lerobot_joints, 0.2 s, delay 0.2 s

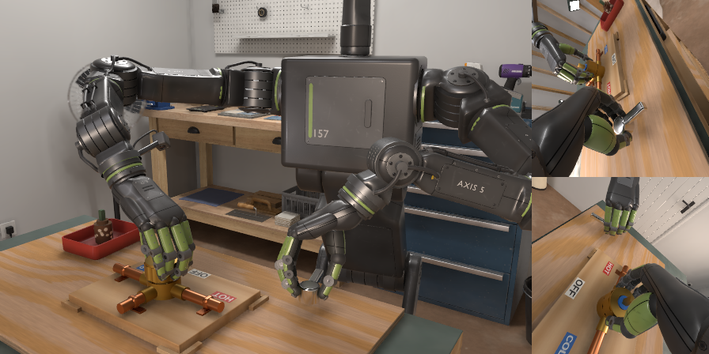R joints 99 48 -108 89 124 -52 -50, 509 -169 77, 0 -1 -100, 20 98 -1, 47, tips 16 17 124, 22 78 125, 4 80 125, -13 72 122, -27 85 110. L joints 56 38 -60 115 64 -66 -24, 454 51 52, 33 3 -94, -10 100 0, 25, tips 15 -28 124, 20 -69 125, 4 -67 126, -12 -63 122, -28 -65 109. Torso joints 423. Base. Camera 1094 258 405, -89 -39 -26, -40 92 -1
{"right_j1.pos": 99.0, "right_j2.pos": 47.5, "right_j3.pos": -108.2, "right_j4.pos": 89.1, "right_j5.pos": 123.8, "right_j6.pos": -51.8, "right_j7.pos": -50.5, "right_grip.pos": 49, "right_thumb_x.pos": 16.1, "right_thumb_y.pos": 16.6, "right_thumb_z.pos": 124.5, "right_index_x.pos": 21.9, "right_index_y.pos": 78.2, "right_index_z.pos": 125.4, "right_middle_x.pos": 3.9, "right_middle_y.pos": 79.9, "right_middle_z.pos": 125.3, "right_ring_x.pos": -13.1, "right_ring_y.pos": 71.7, "right_ring_z.pos": 121.7, "right_little_x.pos": -27.5, "right_little_y.pos": 85.4, "right_little_z.pos": 109.7, "left_j1.pos": 55.9, "left_j2.pos": 38.2, "left_j3.pos": -59.8, "left_j4.pos": 115.0, "left_j5.pos": 64.3, "left_j6.pos": -65.9, "left_j7.pos": -24.3, "left_grip.pos": 26, "left_thumb_x.pos": 15.0, "left_thumb_y.pos": -28.1, "left_thumb_z.pos": 124.4, "left_index_x.pos": 20.3, "left_index_y.pos": -68.7, "left_index_z.pos": 125.0, "left_middle_x.pos": 4.0, "left_middle_y.pos": -67.2, "left_middle_z.pos": 125.6, "left_ring_x.pos": -12.4, "left_ring_y.pos": -63.0, "left_ring_z.pos": 121.8, "left_little_x.pos": -27.9, "left_little_y.pos": -64.8, "left_little_z.pos": 109.5, "t1.pos": 423.0, "forward.pos": 0.0, "left.pos": 0.0, "turn_left.pos": 0.0}

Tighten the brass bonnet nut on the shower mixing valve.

{"right_j1.pos": 112.6, "right_j2.pos": 47.9, "right_j3.pos": -126.1, "right_j4.pos": 103.4, "right_j5.pos": 99.3, "right_j6.pos": -31.8, "right_j7.pos": 2.2, "right_grip.pos": 34, "right_thumb_x.pos": 20.5, "right_thumb_y.pos": 65.4, "right_thumb_z.pos": 104.2, "right_index_x.pos": 20.7, "right_index_y.pos": 48.6, "right_index_z.pos": 117.3, "right_middle_x.pos": 4.4, "right_middle_y.pos": 61.1, "right_middle_z.pos": 120.3, "right_ring_x.pos": -12.4, "right_ring_y.pos": 66.8, "right_ring_z.pos": 120.7, "right_little_x.pos": -27.3, "right_little_y.pos": 85.9, "right_little_z.pos": 109.7, "left_j1.pos": 55.8, "left_j2.pos": 38.2, "left_j3.pos": -59.9, "left_j4.pos": 114.9, "left_j5.pos": 64.2, "left_j6.pos": -65.9, "left_j7.pos": -24.4, "left_grip.pos": 10, "left_thumb_x.pos": 16.6, "left_thumb_y.pos": -45.1, "left_thumb_z.pos": 119.8, "left_index_x.pos": 20.2, "left_index_y.pos": -55.4, "left_index_z.pos": 121.1, "left_middle_x.pos": 4.6, "left_middle_y.pos": -63.0, "left_middle_z.pos": 124.3, "left_ring_x.pos": -12.4, "left_ring_y.pos": -63.1, "left_ring_z.pos": 121.8, "left_little_x.pos": -27.8, "left_little_y.pos": -64.7, "left_little_z.pos": 109.5, "t1.pos": 423.6, "forward.pos": 0.0, "left.pos": -0.1, "turn_left.pos": 0.0}
